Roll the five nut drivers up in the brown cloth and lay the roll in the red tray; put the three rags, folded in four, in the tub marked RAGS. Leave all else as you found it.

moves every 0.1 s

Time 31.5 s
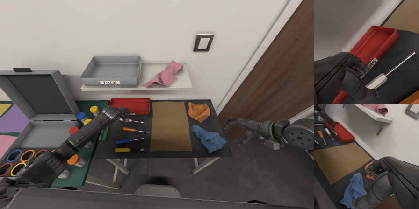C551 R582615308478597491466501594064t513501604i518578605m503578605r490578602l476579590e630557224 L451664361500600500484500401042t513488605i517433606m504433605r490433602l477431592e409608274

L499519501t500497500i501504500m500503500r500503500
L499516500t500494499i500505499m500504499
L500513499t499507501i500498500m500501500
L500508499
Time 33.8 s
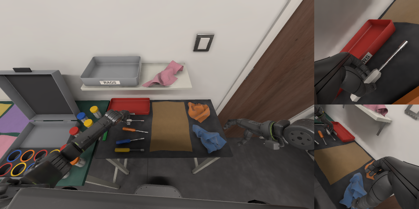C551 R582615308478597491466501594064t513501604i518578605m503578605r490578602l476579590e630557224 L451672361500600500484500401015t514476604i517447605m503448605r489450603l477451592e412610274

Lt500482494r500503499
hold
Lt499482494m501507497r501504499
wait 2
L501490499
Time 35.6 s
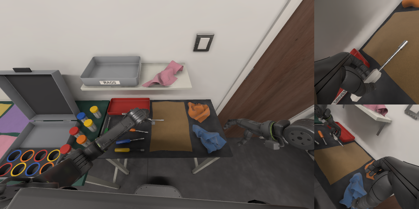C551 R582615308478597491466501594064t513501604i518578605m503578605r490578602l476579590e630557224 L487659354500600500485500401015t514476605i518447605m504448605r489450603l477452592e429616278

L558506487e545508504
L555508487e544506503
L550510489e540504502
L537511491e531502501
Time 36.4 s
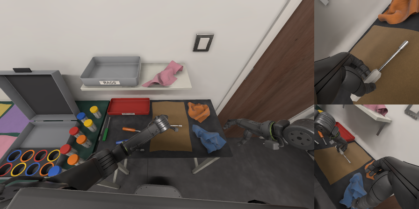C551 R582615308478597491466501594064t513501604i518578605m503578605r490578602l476579590e630557224 L514667349500600500484500401015t513476605i518447605m504448605r489450603l477452592e450618279

L501513499
L500509499
hold
hold
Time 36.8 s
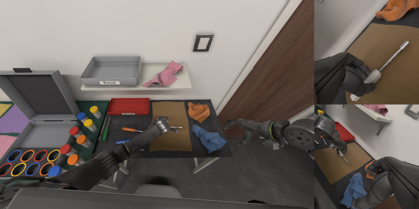C551 R582615308478597491466501594064t513501604i518578605m503578605r490578602l476579590e630557224 L515671349500600500484500401015t513476605i518447605m504448605r489450603l477452592e451619279

L499500499500499500500
hold
hold
Lt498486496i499507498m500505498r501503499
Lt499495499i500502499m500502499r500501500
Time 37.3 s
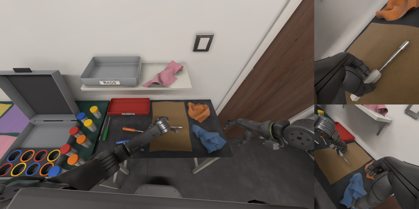C551 R582615308478597491466501594064t513501604i518578605m503578605r490578602l476579590e630557224 L515671349500600500485500401015t513476605i518447605m504448605r490450603l477452592e452619279

Lt500501500i500499500m500499500r500499500l500499500
Lt500501500r500499500l500498500
Lt500501500i500498500m500498500r500498500l500497500
Lt500502500i500497500m500497500r500497500l500497500
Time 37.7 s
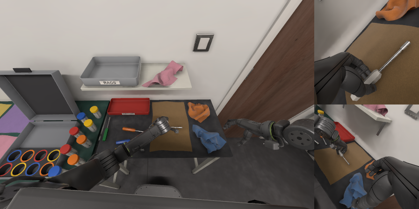C551 R582615308478597491466501594064t513501604i518578605m503578605r490578602l476579590e630557224 L515671349500600500485500401019t513479605i518446605m504447606r490449603l477450592e452619279

Lt500505500i500494500m500493500r500493500l500493500
Lt500509500i500490500m500489500r500490499l500485500
Lt500506500i500492500r500491499
Lr500492499l500490500
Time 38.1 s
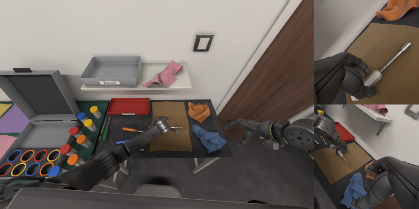C551 R582615308478597491466501594064t513501604i518578605m503578605r490578602l476579590e630557224 L515671349500600500485500401036t513485605i518437605m504437606r489439602l477437592e452619279

hold
Lr500498500
hold
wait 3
L498488499
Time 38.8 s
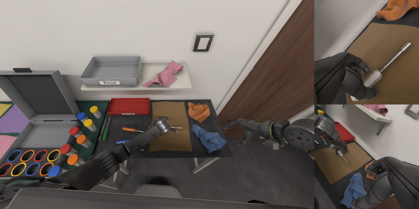C551 R582615308478597491466501594064t513501604i518578605m503578605r490578602l476579590e630557224 L515671349500600500485500401038t513486605i518435605m504435606r489435602l476433592e452619279

L498478499
L497474499
L494478499500501500500
L484483498500502500500
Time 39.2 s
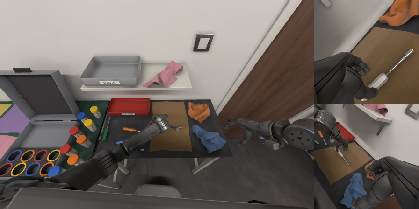C551 R582615308478597491466501594064t513501604i518578605m503578605r490578602l476579590e630557224 L514664349500600500485500401038t513486605i518435605m504435606r489435602l476433592e450619279

L471487497500503500500
L455490495500504500500e457499494
L444492494500504500500e447497491
L438495493500504500500
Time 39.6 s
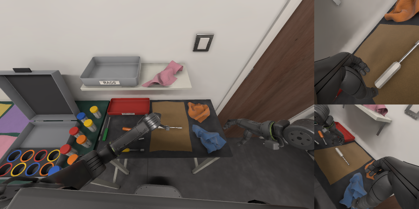C551 R582615308478597491466501594064t513501604i518578605m503578605r490578602l476579590e630557224 L500659347500600501481501402038t513486605i518435605m504435606r489435602l476433592e436618277

L437497492500504500500
L437501492500504500500
L436504493499504500500
L437508493499504500500
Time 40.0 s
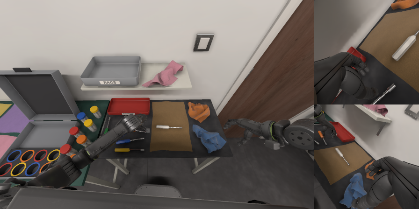C551 R582615308478597491466501594064t513501604i518578605m503578605r490578602l476579590e630557224 L478659345500600501476501403038t513486605i518435605m504435606r489435602l476433592e417614270

L441511493500504500500
L454512494500503500500
L469513496500503500500
L485515498
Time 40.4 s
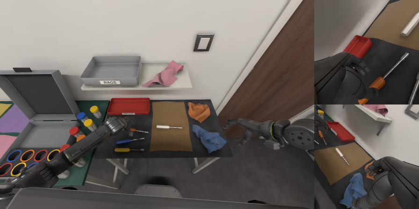C551 R582614308478597491466501594064t513501604i518578605m503578605r490578602l476579590e631557224 L461664343500600500471500404038t513486605i518435605m504435606r489435602l476433592e405608265

L494516499
L499518499
L499518499
L499513499
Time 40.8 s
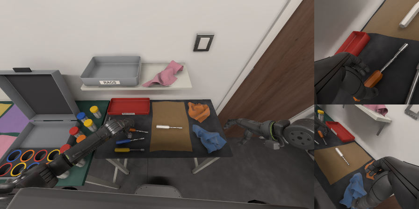C551 R582615308478597491466501594064t513501604i518578605m503578605r490578602l476579590e630557224 L459670343500600500470500404038t513486605i518435605m504435606r489435602l476433592e405609264

hold
hold
hold
hold
Lt500493500i500505500m499506500r500505500l500505500
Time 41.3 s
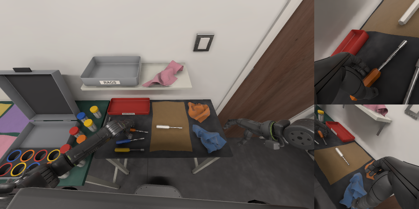C551 R582615308478597491466501594064t513501604i518578605m503578605r490578602l476579590e630557224 L459672343500600500471500404038t513486605i518435605m504435606r489435602l476433592e406610264

hold
Li500505500m500506500r500505500l500505500
Lt500494500i500506500m500506500r500505500l500505500
Lt500494500i500505500m500506500r500504500l500505500
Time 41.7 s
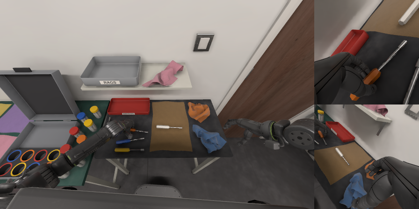C551 R582615308478597491466501594064t513501604i518578605m503578605r490578602l476579590e630557224 L460672343500600500471500404022t513478605i518442606m503443606r489442602l476440592e406610264

Li500506500m500506500r500504500l501505500
Lt500494500i500506500m500506500r500504500l501505500
Lt500497499i500502499m500501499r500506500l500507500
Lt500489497i500504499m500502499r500507500
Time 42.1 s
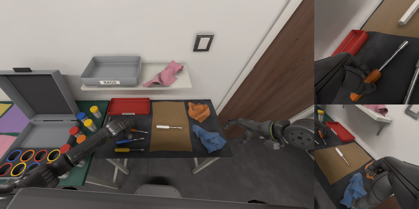C551 R582615308478597491466501594064t513501604i518578605m503578605r490578602l476579590e630557224 L460672343500600500471500404018t513476605i518445606m503447606r489448602l477447592e406610264

Lt501483494i500507498m500503498
Lt502480493i499510497m500505498r500502499
Lt501481493r500503499
Li499512496m501507497l500501500
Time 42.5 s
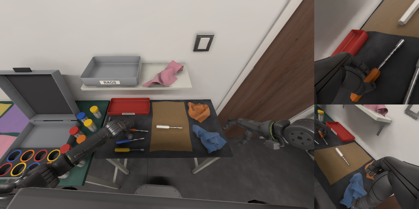C551 R582615308478597491466501594064t513501604i518578605m503578605r490578602l476579590e630557224 L459672343500600500471500404015t514474605i517444606m503446606r489449602l476450592e406610264

hold
Lr501503499
Lm500506498
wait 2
L501490499e496495503
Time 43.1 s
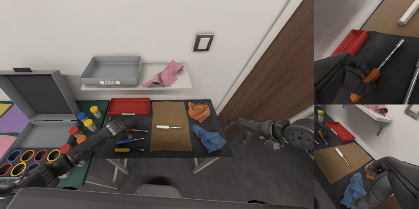C551 R582615308478597491466501594064t513501604i518578605m503578605r490578602l476579590e630557224 L460672343500600500471500404015t514474605i517445605m503447605r490449602l476450592e406610264

L502480499
L504476498502500500500
L508477498504500500500t499481494
L520480498507499499500
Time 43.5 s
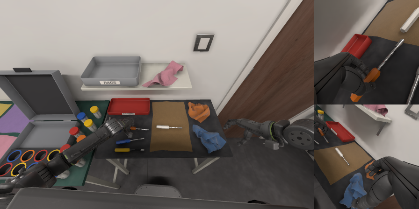C551 R582615308478597491466501594064t513501604i518578605m503578605r490578602l476579590e630557224 L461665343500600502471502404015t514474605i517445605m503447606r490449602l476450592e404608264

L533482497511499499500
L546485496513498499500
L555487496514498499500
L557491496514498499500
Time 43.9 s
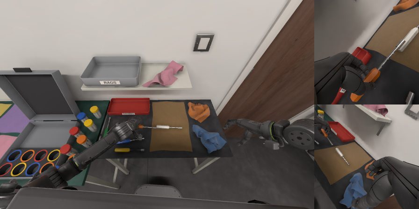C551 R582615308478597491466501594064t513501604i518578605m503578605r490578602l476579590e630557224 L476659343501599517473516405015t513474605i517445605m503447606r490449602l476450592e414615262

L557495495513499499500e545523493
L558501494513499499500e548520492
L560505493512499499500e551517492
L558507492512499499500
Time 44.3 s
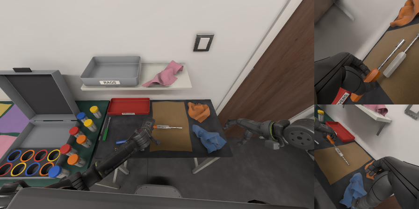C551 R582615308478597491466501594064t513501604i518578605m503578605r490578602l476579590e630557224 L497659342501595532474531408015t513474605i517445605m503447605r490449602l476450592e431623259

L553509492511499499500
L540511494510499499500
L526512495508500499500
L512513498506500499500
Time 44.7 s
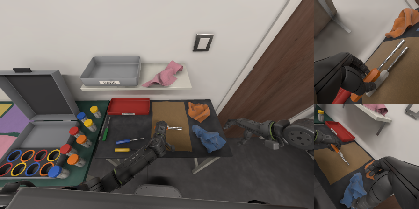C551 R582615308478597491466501594064t513501604i518578605m503578605r490578602l476579590e630557224 L513662340501590543476542413015t513474605i517445605m503447605r490449602l476450592e445626256

L504513500
L501514503
L500514503
L500510502
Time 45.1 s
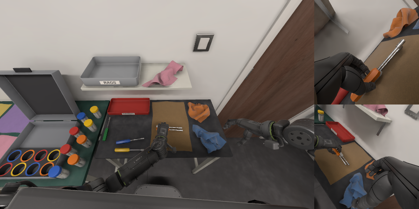C551 R582615308478597491466501594064t513501604i518578605m503578605r490578602l476579590e630557224 L514668341502589546476545414015t513474605i517445605m503447605r490449602l476450592e448626256

hold
L499500500
hold
hold
Lt499485495i500508498m500504499
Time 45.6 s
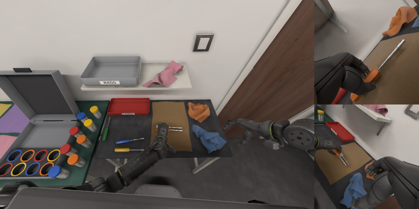C551 R582615308478597491466501594064t513501604i518578605m503578605r490578602l476579590e630557224 L514669342502589546476545414015t513474605i517445605m503447605r490449602l476450592e448626256

Lt499495499i500503500m500501500r500501500
Lt500501500i500499500m500499500r500499500
Lt500501500i500499500r500498500l500498500
Lt500501500i500498500m500498500r500498500l500497500
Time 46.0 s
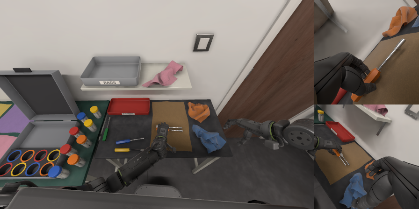C551 R582615308478597491466501594064t513501604i518578605m503578605r490578602l476579590e630557224 L514669342502589546476545414019t513477605i517444606m503446606r490448602l476450592e448626256

Lt500502500i500498500m500497500r500497500l500496500
Lt500506500i500495500m500494500r500493500l500493500
Lt500506499r500492500l500491500
Li500498499l500491500
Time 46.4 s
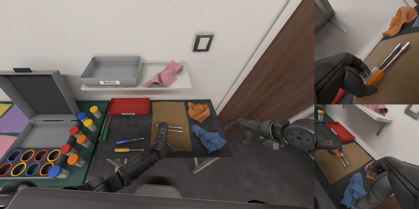C551 R582615308478597491466501594064t513501604i518578605m503578605r490578602l476579590e630557224 L514669342502589546476545414028t513481605i517439606m503441606r490442602l476443592e448626256

Lt499501499
hold
hold
hold
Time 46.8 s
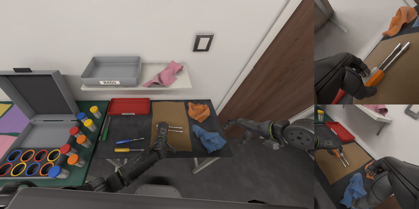C551 R582615308478597491466501594064t513501604i518578605m503578605r490578602l476579590e630557224 L514669342502589546476545414029t512482604i517440605m503440606r490439602l476437592e448626256

hold
L499490497t500501500m501499499r500499500
L498481494i501499500l501499500
L496477492499499500500e491500498
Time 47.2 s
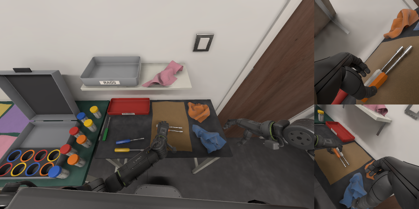C551 R582615308478597491466501594064t513501604i518578605m503578605r490578602l476579590e630557224 L514666341502589546476545414030t512482604i517439605m504439605r490438602l477437592e448626255

L492480491497498500500t500501500i500498500m500498500r500499500l500499500e490500497
L483485491493496499500l500499500e487500496
L472489491490494498500t500502500r500499500l500499500
L458491491488492498500
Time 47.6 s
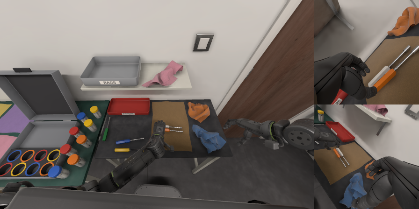C551 R582615308478597491466501594064t513501604i518578605m503578605r490578602l476579590e630557224 L507660337501593538482537409033t512484604i517438605m504437605r489437602l477436592e443626254

L448492490487492498500i500499500m500499500r500499500l500499500
L441494490486492498500
L439495490487492498500e459491493
L441498488488493499500
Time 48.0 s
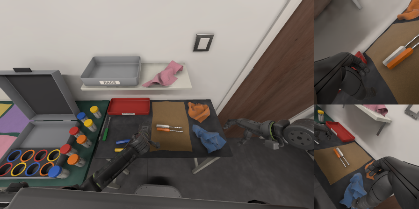C551 R582615308478597491466501594064t513501604i518578605m503578605r490578602l476579590e630557224 L487658333501598522492522403035t512485604i517437605m504437605r489437602l477435592e430624250

L442500487489494499500
L441505485490496500500
L440508484491497500500
L443511484491498501500
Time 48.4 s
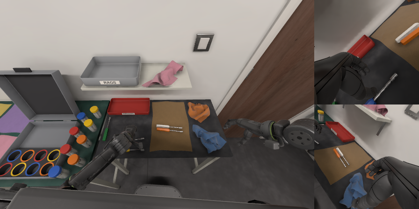C551 R582615308478597491466501594064t513501604i518578605m503578605r490578602l476579590e630557224 L466660328501599510497510401035t512485604i517437605m504436605r489437602l477435592e415618245

L449512485492498501500e463478491
L464513490493498501500e475484496
L478514494494498501500
L490515497
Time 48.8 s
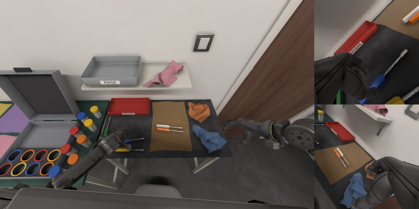C551 R582615308478597491466501594064t513501604i518578605m503578605r490578602l476579590e631557224 L455665324500600501499501400035t512485604i517437605m504436605r489437602l477435592e405612243

L496516498498499500500
L499517499
L499517499
L499512499
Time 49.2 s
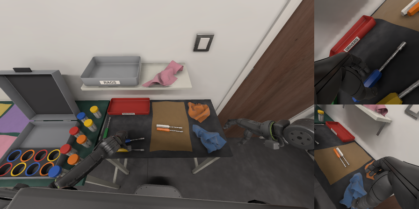C551 R582615308478597491466501594064t513501604i518578605m503578605r490578602l476579590e630557224 L454670324500600500499500400035t512485604i517437605m504436605r489437602l477435592e406613243

hold
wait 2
Lt500498500i500502500m500502500r500503500l500502500
Lt500495500i500504500m500505500r500506500l500504500
Ll500504500
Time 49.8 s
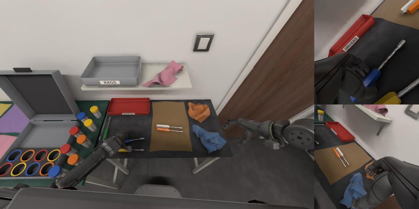C551 R582615308478597491466501594064t513501604i518578605m503578605r490578602l476579590e630557224 L454672324500600500499500400032t512483604i517438605m504438605r489439602l477437592e407613242

Lt500496500i500503500m500505500r500506500l500504500
Lt500497500i500504500m500505500r500506500l500505500
Lt500497500m500505500r500506500l500505500
Lt500497500i500503500m500505500r500506500l500505500
